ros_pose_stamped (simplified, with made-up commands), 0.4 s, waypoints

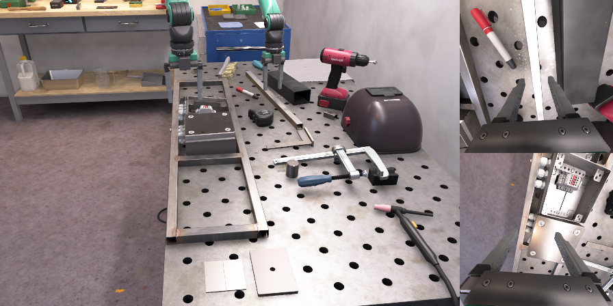R 409 -182 1010, 0 0 -100, 0 100 0, 80. L 148 201 909, 7 0 -100, -2 100 0, 49. Base. Camera 1542 -330 1483, -83 21 -51, 25 97 0
right_pose: {position: {x: 0.4093, y: -0.1815, z: 1.0105}, orientation: {x: 0.000, y: 1.000, z: 0.000, w: 0.000}}
right_gripper: {position: 0.0800}
left_pose: {position: {x: 0.1483, y: 0.2006, z: 0.9094}, orientation: {x: -0.012, y: 0.999, z: -0.001, w: 0.037}}
left_gripper: {position: 0.0490}
base: {forward: 0.0000, left: 0.0000, turn_left: 0.000}

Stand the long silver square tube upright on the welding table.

right_pose: {position: {x: 0.4093, y: -0.1816, z: 1.0105}, orientation: {x: 0.000, y: 1.000, z: 0.000, w: 0.000}}
left_pose: {position: {x: 0.1319, y: 0.2007, z: 0.9014}, orientation: {x: -0.012, y: 1.000, z: 0.002, w: 0.011}}
base: {forward: -0.0002, left: -0.0002, turn_left: 0.000}
